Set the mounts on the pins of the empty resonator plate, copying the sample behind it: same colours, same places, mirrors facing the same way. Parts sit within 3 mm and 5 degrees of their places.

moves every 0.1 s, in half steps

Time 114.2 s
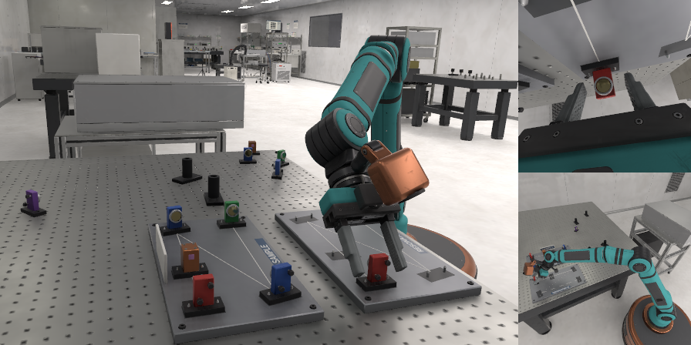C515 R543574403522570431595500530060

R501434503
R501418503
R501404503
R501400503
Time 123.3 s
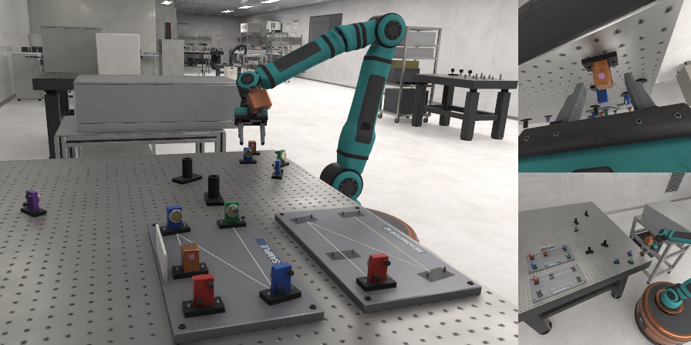C515 R493576629507574434599500511060

hold
R502506501500498500500
hold
R502498501500500500460
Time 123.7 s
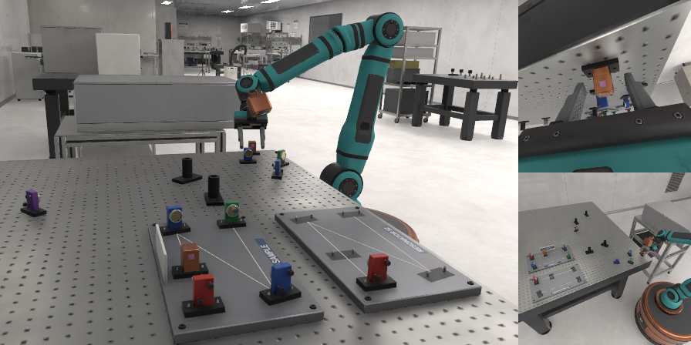C515 R494578629508574434599500512060

R502498501500500500460
R502498501500500500460
R502498501500500500464
hold
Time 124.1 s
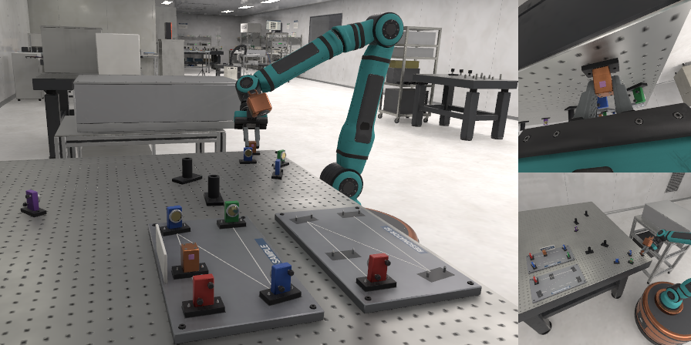C515 R494578629508574434599500512024

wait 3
R502476501
R502452497
R504420482500498500500
R509400463
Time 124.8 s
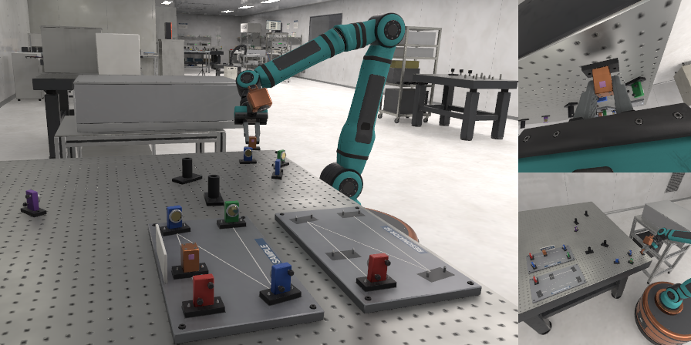C515 R494572628508575434599500512024

R515398431500496500500
R521410407
R526430384497496501500
R529448372497496501500
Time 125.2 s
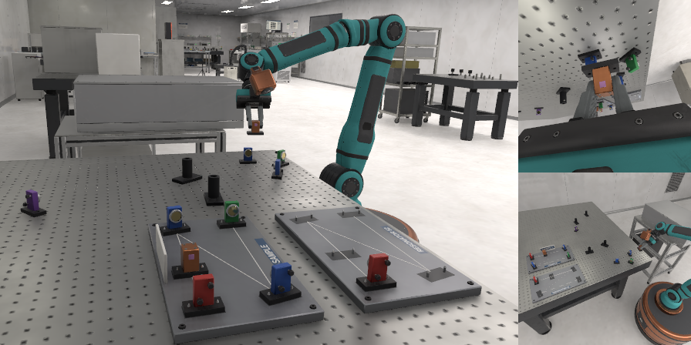C515 R496559617509575435599500514024

R529464363
R532476359497496501500
R530486358
R530492358496496500500
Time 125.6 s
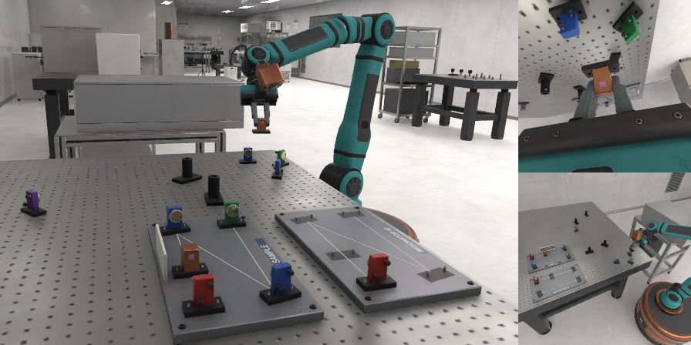C515 R500554594510575435599500516024

R530496358497496498500
R531496357
R533498358498496499500
R533496358
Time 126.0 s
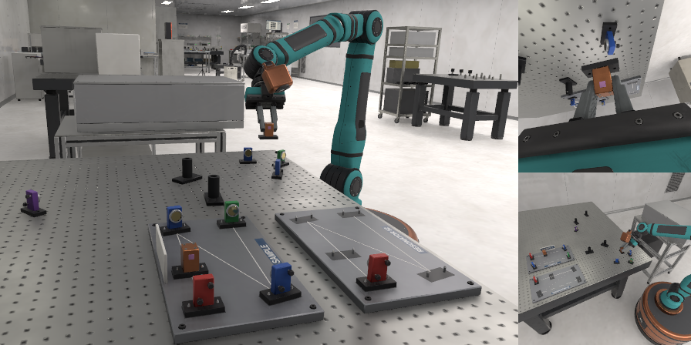C515 R506553568512575435598499518024

R532498359497496501500
R530498358497496501500
R530498358497496501500
R530498358498496499500
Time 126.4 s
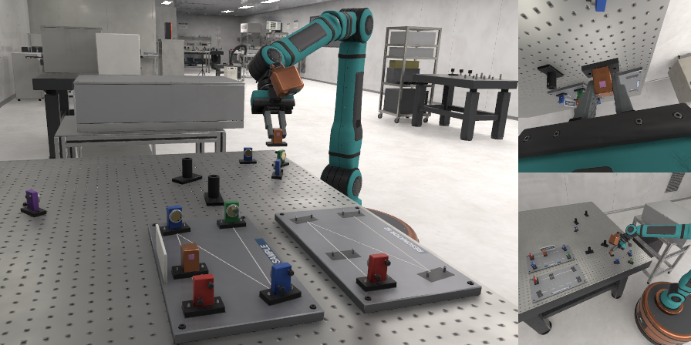C515 R510553548513575435598500520024

R530498358498496499500
R530498358498496499500
R530498358
R530498358498496499500
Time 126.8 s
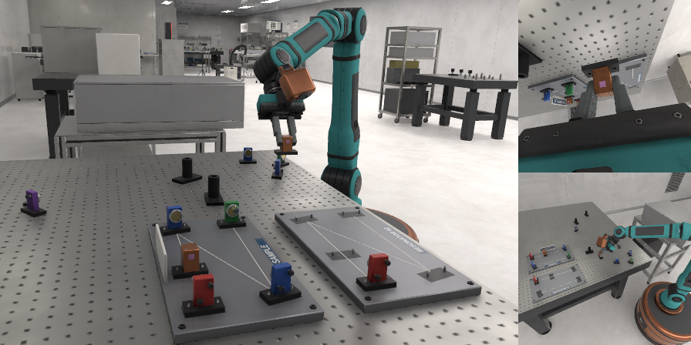C515 R515553524515575435598499522024

R530498358
R530498358497496501500
R530498358497496501500
R527498359
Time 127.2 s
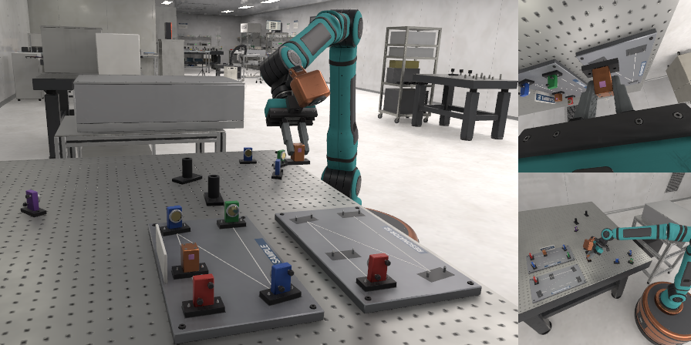C515 R520553500516574435597499524024

R527498359498496499500
R528498357498496499500
R527498359
R529500360498496499500
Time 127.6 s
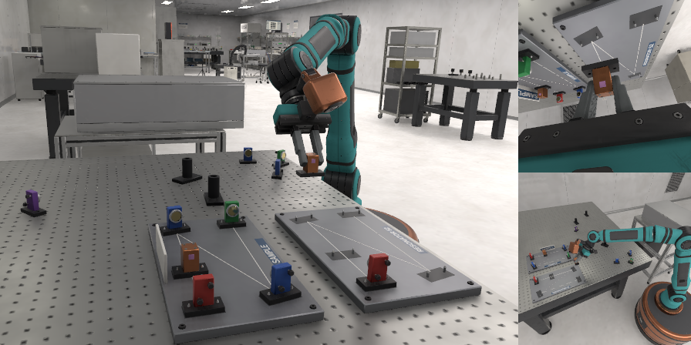C515 R525553477518574436597499526024

R529502360
R529506360497496501500
R528514362497496501500
R528522364
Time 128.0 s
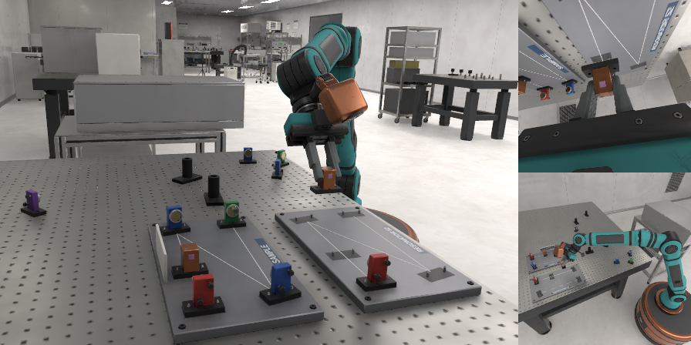C515 R530554450519574436596499528024

R524540376498496499500
R522554393
R515562427
R508556460
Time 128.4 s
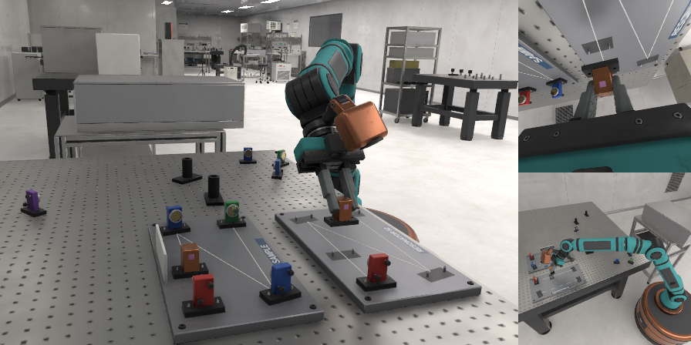C515 R534563432521574436595499530024

R502536485
R501516498
hold
hold
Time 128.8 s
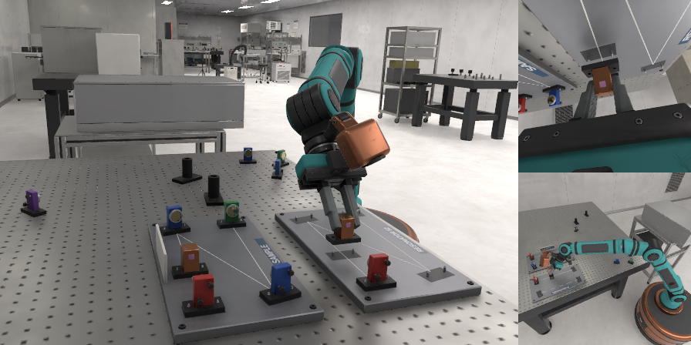C515 R534568429521574436596499530024

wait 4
R500494504
hold
hold
R500502500
R501512498
R501520498
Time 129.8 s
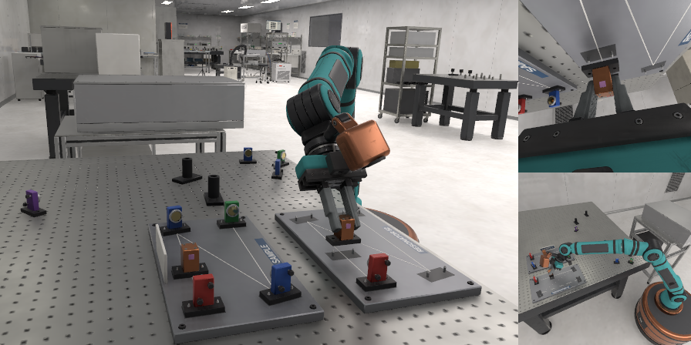C515 R534569429521574436596499530024

R502522501
R501522503
R501518503
R500514504
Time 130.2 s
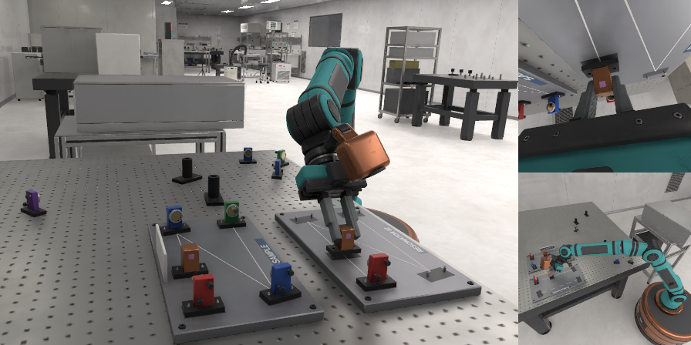C515 R535573429521574436595499530024

hold
hold
hold
R500496504500500500536
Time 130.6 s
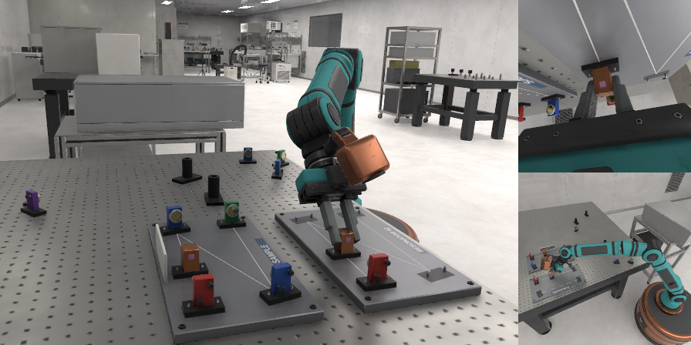C515 R535574429521574436595500530024

hold
hold
hold
hold
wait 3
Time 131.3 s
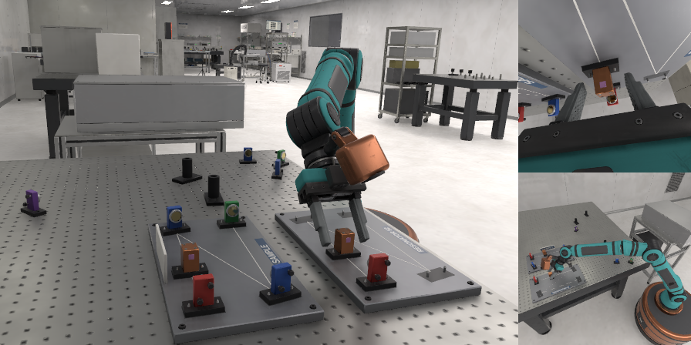C515 R535574429520574436595499530060

R499466502
R499434506
R493404526
R487398555
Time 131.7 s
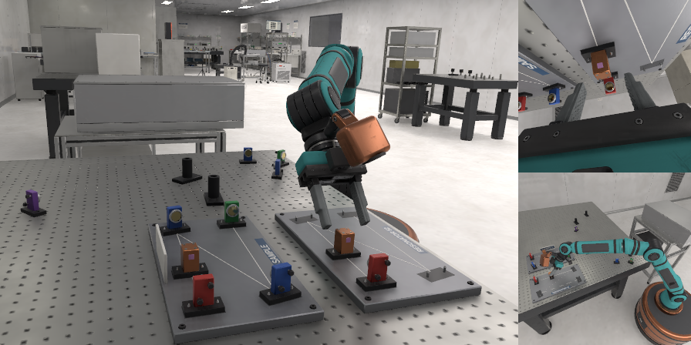C515 R534565431520574436595499530060

R477412589500502500500
R473432615
R468456631498504499500
R466472637
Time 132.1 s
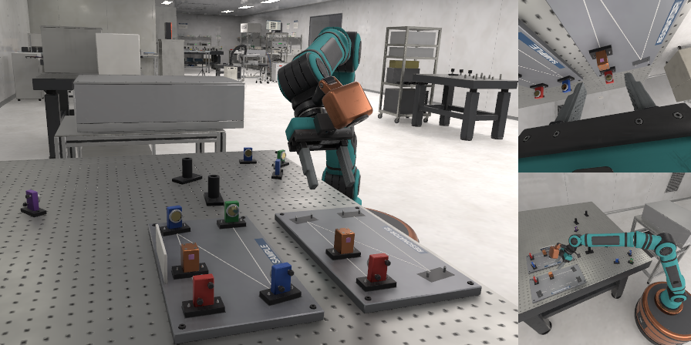C515 R530555446520573435596499529060

R466484641500504500500
R465490643500504500500
R465494643
R465494643500504500500
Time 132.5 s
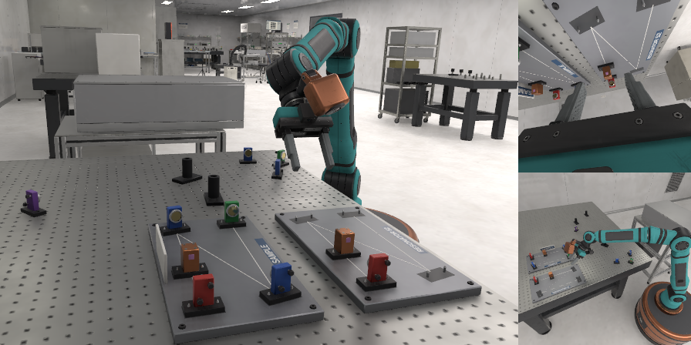C515 R524553472519573434596500527060

R466496641
R466496641
R466498641500502500500
R465498643500504500500
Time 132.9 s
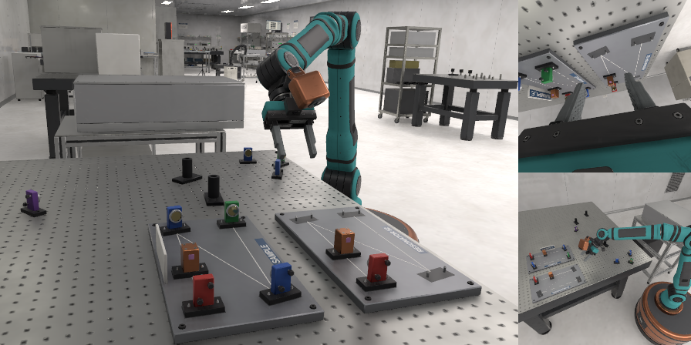C515 R518553495518572433597500525060

R465498643
R466496641500504500500
R466498641
R466498641500504500500
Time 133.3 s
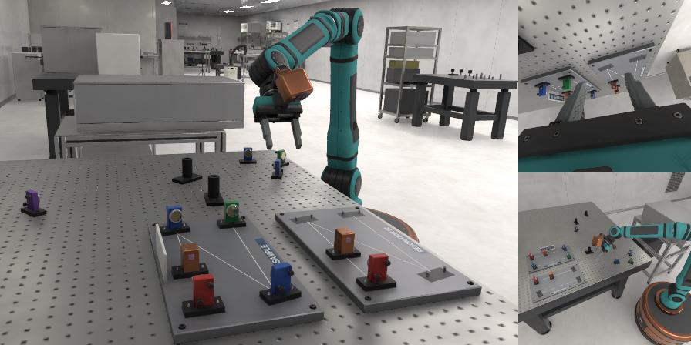C515 R512553518516572432597500523060

R466498641
R466496641
R466498641502502501500
R466498641500504500500
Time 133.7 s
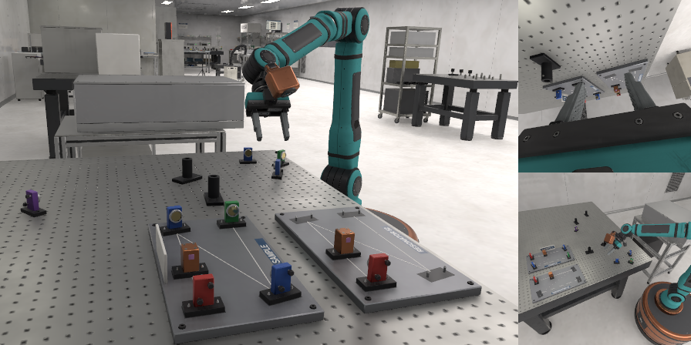C515 R506553541515571432598500522060

R467498640
R466498641500504500500
R467498640
R466500641502504501500
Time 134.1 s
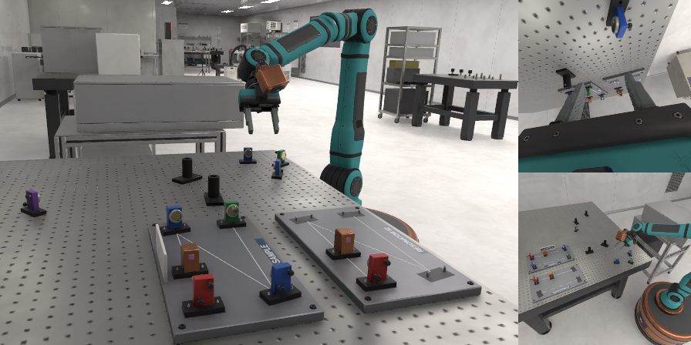C515 R501553564514571431598500520060

R465502639
R464506640502504501500
R465512639
R466522637500504500500
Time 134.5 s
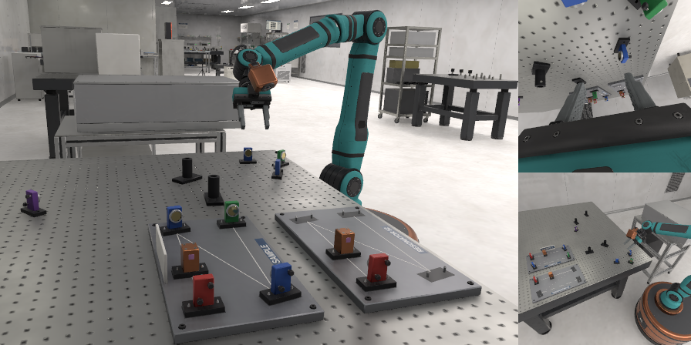C515 R495554587513571430598500518060

R469536629
R472550617
R478560588502502501500
R487562558
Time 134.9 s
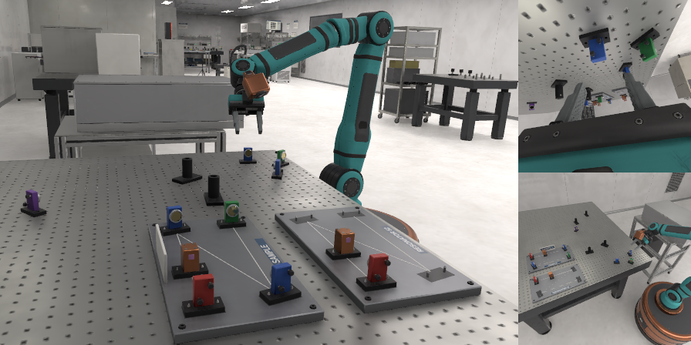C515 R491562605512570430599500516060

R494546529
hold
hold
hold
hold
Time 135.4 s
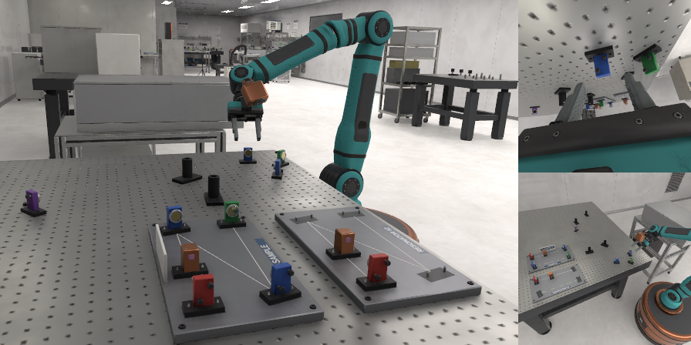C515 R490567607511571430599500516060

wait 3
R501500498
hold
hold
R502498501
hold
hold
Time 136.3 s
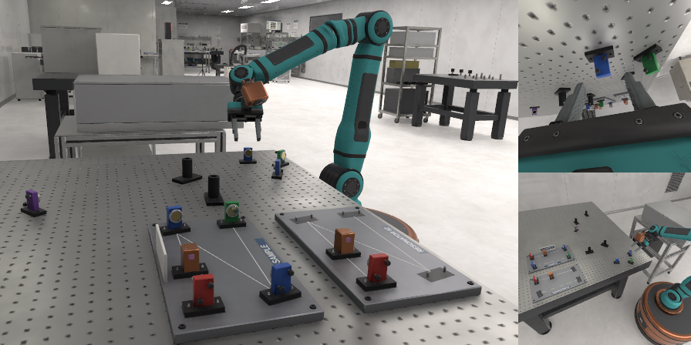C515 R490567607511571430599500516060

R504506490
R504514479
R506526468
R505532463
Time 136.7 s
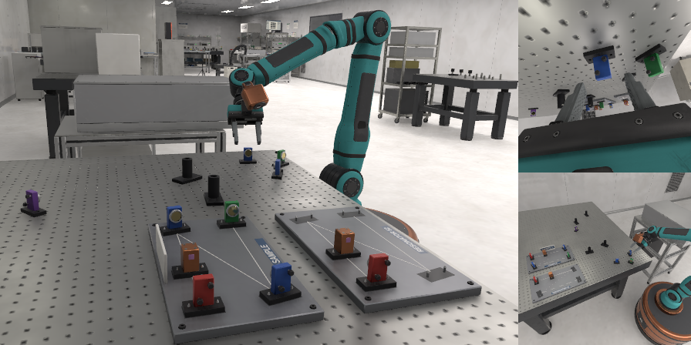C515 R490569604511571430599500516060

R505538465498498499500
R504538474
R503534483
R503526492
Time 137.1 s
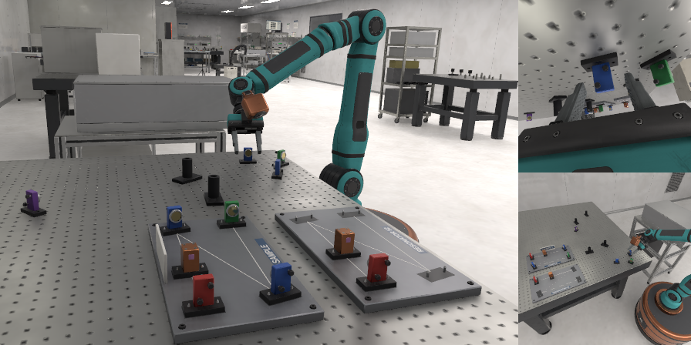C515 R491576599512570430599500517060

R501516498
R502508501
hold
R502498501500500500460
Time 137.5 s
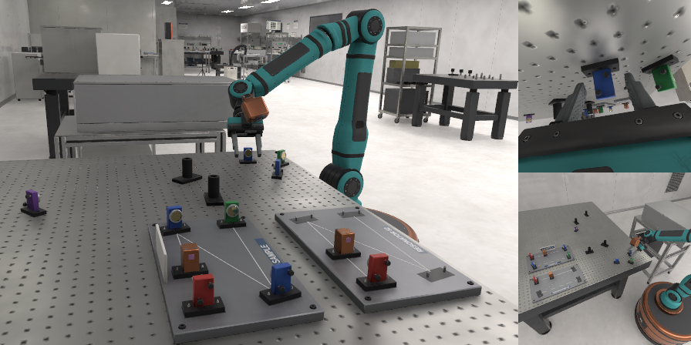C515 R491578599512570430599500517060

R502498501500500500460
R502498501500500500460
R502498501500500500461
hold
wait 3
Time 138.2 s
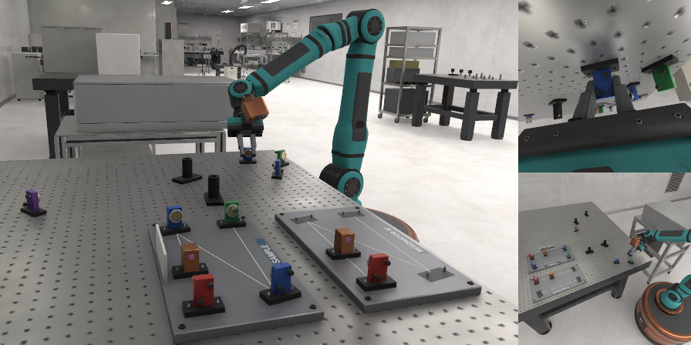C515 R491578599512570430599500517026

R502474501
R502450497500498500500
R506418483500496500500
R513400461500492500500
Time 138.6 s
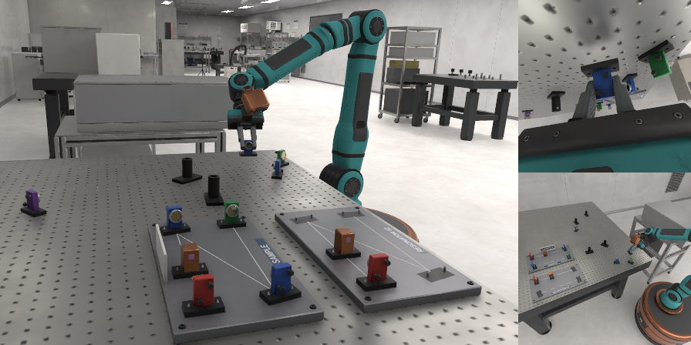C515 R491572598513571430598500518026

R520398430500492500500
R526410403500490500500
R529430382497490501500
R532448369497490501500
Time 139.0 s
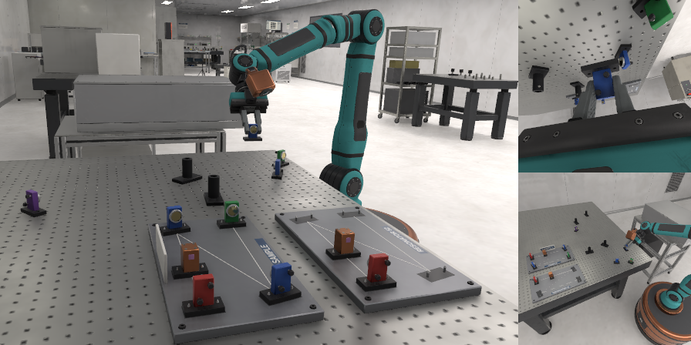C515 R494557584516571432597500523026

R537466362497490501500
R536478360498490499500
R537488358498490499500
R537492358498492499500
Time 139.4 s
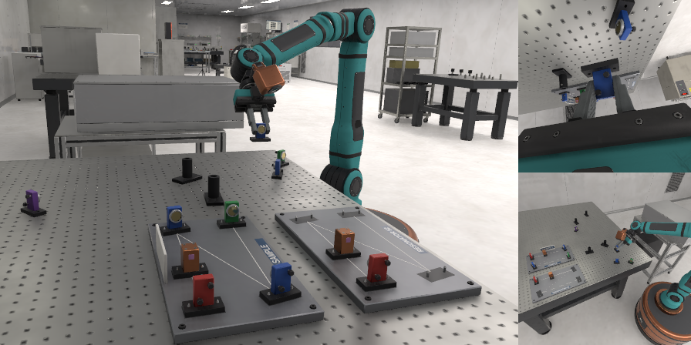C515 R500553558521571433596499529026

R537496358498492499500
R537498358497492501500
R535498357496490500500
R535498357496490500500
